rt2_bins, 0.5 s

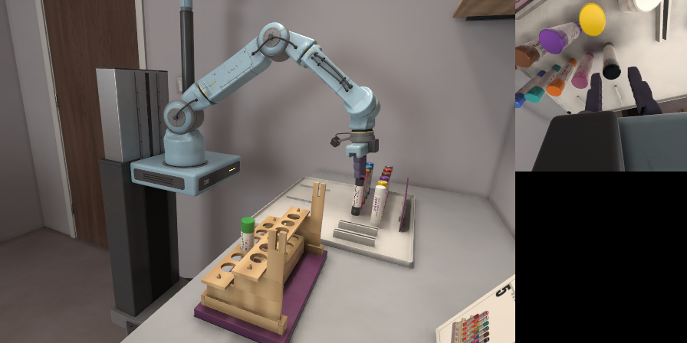R 684 28 137, 13 -3 -99, -20 -98 0, 35. Base. Camera 768 -894 382, -40 87 -28, 90 43 4

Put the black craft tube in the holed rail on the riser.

0 129 127 109 128 128 128 132 128 128 128
